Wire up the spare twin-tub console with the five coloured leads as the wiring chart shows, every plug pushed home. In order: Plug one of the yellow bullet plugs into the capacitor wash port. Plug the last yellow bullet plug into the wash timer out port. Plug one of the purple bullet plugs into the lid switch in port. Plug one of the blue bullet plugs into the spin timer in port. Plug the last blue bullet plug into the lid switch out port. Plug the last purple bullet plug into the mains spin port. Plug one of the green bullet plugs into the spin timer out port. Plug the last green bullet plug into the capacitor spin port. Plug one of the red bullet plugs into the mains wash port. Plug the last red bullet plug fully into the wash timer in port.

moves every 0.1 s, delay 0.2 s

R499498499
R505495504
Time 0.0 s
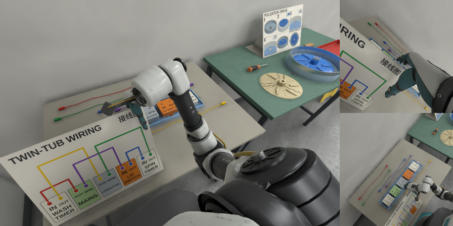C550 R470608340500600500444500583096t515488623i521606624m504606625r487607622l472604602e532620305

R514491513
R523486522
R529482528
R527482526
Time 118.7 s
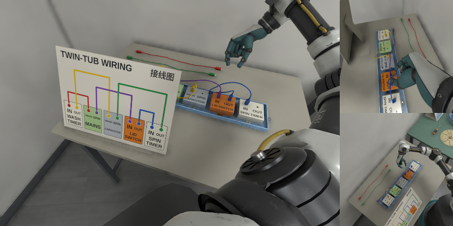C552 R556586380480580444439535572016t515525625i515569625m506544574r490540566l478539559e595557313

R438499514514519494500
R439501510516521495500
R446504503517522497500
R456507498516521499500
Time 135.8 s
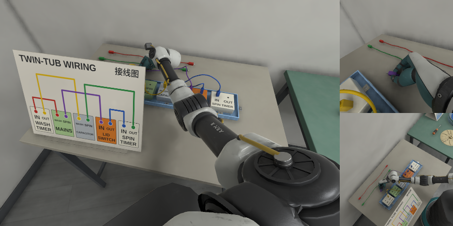C552 R464633423432572490486500599001t516534624i516557626m506544567r490541559l479540554e519595325

R498456498515492493500t500506499i501494498m500501498r500501499
R498453497520488491500m500501500r500501500l500500501
R499453496523486489500t501507498m500500501r500501501
R502455494524486488500m500500502
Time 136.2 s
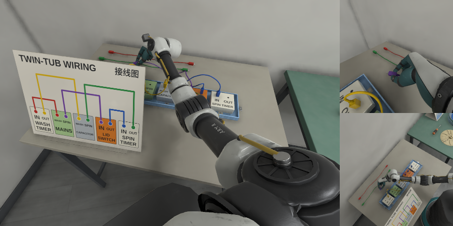C552 R464617424439579498474483595003t515533625i516557626m506545564r490542557l478541552e520596325

R504457491525486487500
R507460488526485487500
R510464484525485488500i501492498
R513469478524484488500t501508498
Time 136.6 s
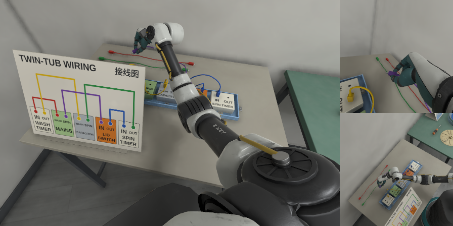C552 R466599422454587517450458576003t516534624i516558626m506545566r490542558l478541553e523597324

R515474472523483488500t501509498i502490497m500500499r500500499l501500499
R515479467522483487500t501511497i502489496m500500498
R514484464521483486500t501512496i502488495m500500497r500501498l500501498
R512489463521484484500t501513495i502487495
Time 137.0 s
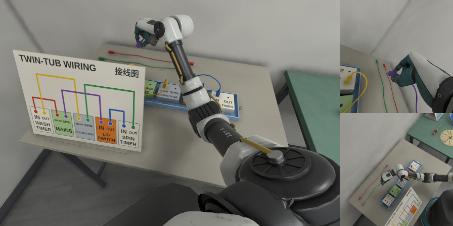C552 R472588412463585538427449545002t516534625i516557626m507545565r490542558l479541552e534602322

R510494465521485483500t501513496
R508501467521485482500
R508509469520485481500
R508522471518483480500
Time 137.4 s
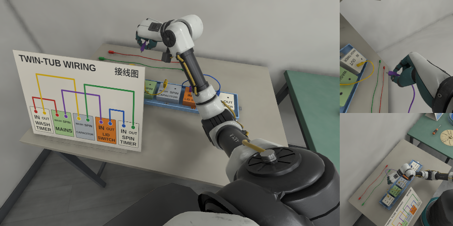C552 R477586398473578557409460511002t516534624i516557626m507545563r490543556l478542551e544606317

R508534474515482480500
R506543479511483482500
R505545485508484485500t501511497i501489497
R502542492504488489500t501510497i501490497
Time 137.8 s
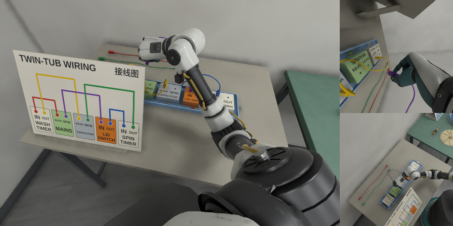C552 R481599388479570568402488482002t516534624i516557626m507545563r490543556l478542551e551612310

R500533498502493494500t501509497i501491497
R499524501501496497500t501506498i501493498m500500501r500500501l501500501
R499516502i501494498m500500502r500499501l501499502
R499506501r500499502
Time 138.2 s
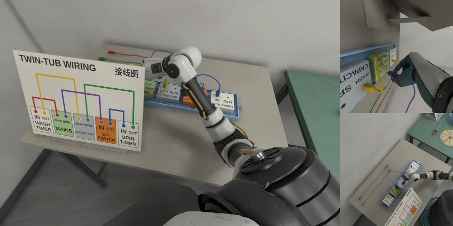C552 R481614387478570568405500469002t516534624i516557626m507545563r490543556l478542551e552615305

Rm500500502
R499498498
hold
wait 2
R499500500501500501500t501508498i502491497
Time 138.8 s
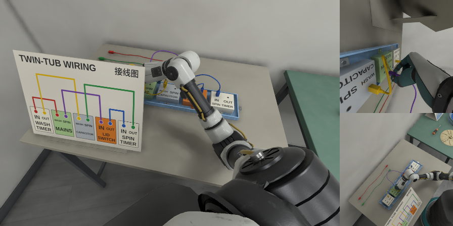C552 R481617388478570568405500469003t516534624i516558626m507545566r490542558l479541553e551616304

R499502501m500500499
R499503500501500501500t501509498i501491497r499500499l500500499
R499502499
R500502498m500500499
R500502498
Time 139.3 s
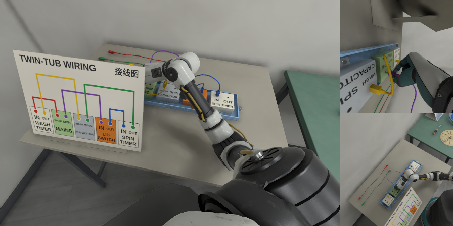C552 R481618388477568569405499469002t516534625i516557626m507545565r490542558l479541552e552616303

R500501499
R499501499
hold
Rt502511497i502490497m500500499r500501499l500501499
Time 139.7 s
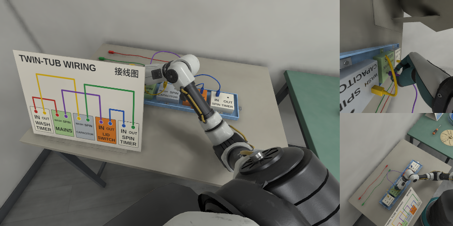C552 R481619388477568569405499469002t516534625i516557626m507545564r489542558l478541552e552617303

Rt502513496i502488496
Rt502514495i502486495r500501499
Rt502515495i502485494
Rt503517494i503483493m500500499r500500499
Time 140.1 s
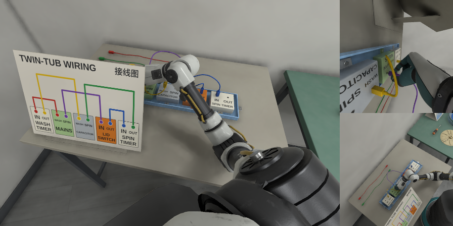C552 R481619388477568569405499469002t516534624i516557626m507545564r490543557l478542551e552617303

Rt503521492i504478491
R501500499500500501500t505532485i507468483m499500500
R502500500500500502500t506536482i508465480
R502502500i508464479
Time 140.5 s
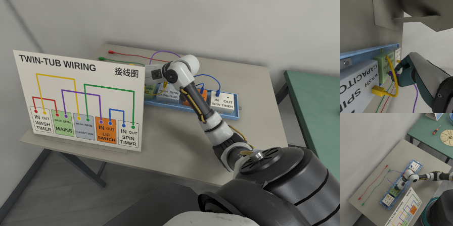C552 R481619388476568569405499469001t516535624i516557626m507545563r490543556l478542551e552617303

R502503500500501500500
R501504500499503500500m501500499
R501505500499506500500
R501506500500507499500
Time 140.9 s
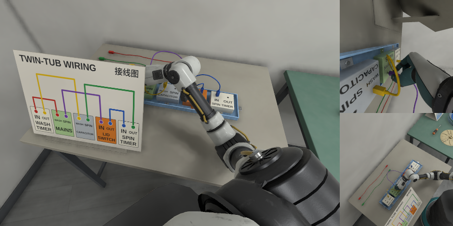C552 R481620388476568570405497470000t516536624i516557626m506545563r490543556l478542551e553617303

R501508500500505499500
R502508501499496499500
R504509502499487498500
R505509503499483498500
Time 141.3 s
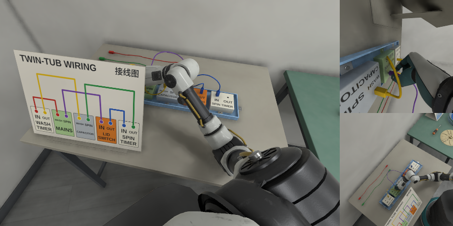C552 R481620389479567571403496476000t515536624i516557626m507545562r490543556l478542551e553618302

R505509502499484499500
R503508502499493499500
R501508502499504499500
R500506500499511499500
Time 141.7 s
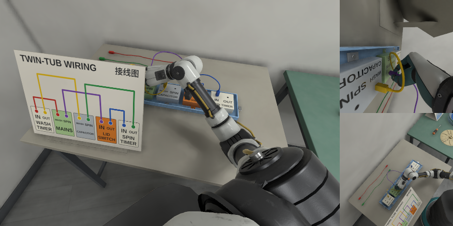C552 R482621389465567565410496456000t516536624i516557626m507545562r490543556l478542551e558613307

R500506500499512498500
R500506501499508498500
hold
R502505501
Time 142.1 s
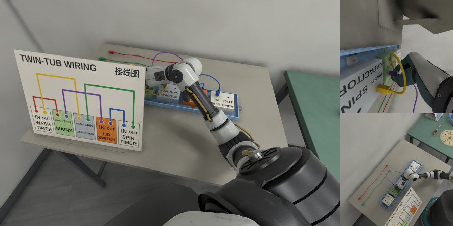C552 R482622389474567569406496467000t515536624i516557626m507545562r490543556l478542551e555616303

hold
hold
R502503501
R501499500
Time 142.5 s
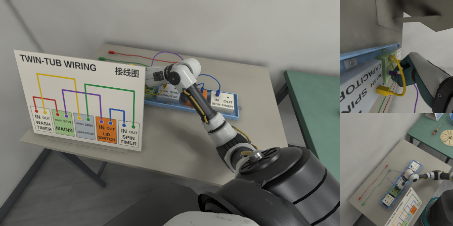C552 R482622389474568569405496469000t515536624i516557626m507545562r490543556l478542551e555616303

R501497500
R500495500
hold
hold
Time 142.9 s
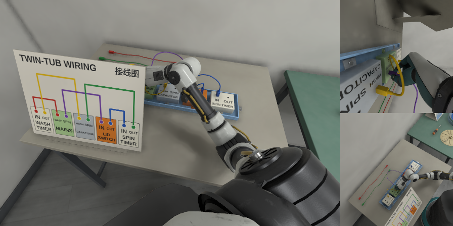C552 R482621388475569568405497469000t517536624i516557626m507545562r490543556l478542551e554616303

R501497499t504532485i507467482
R501498499t502515495i503484494
Rt500499500i500501500
Rt500498500i500502500
Rt500496500i499504500
Rt499495500i499504499m500500502r500499502l500499501
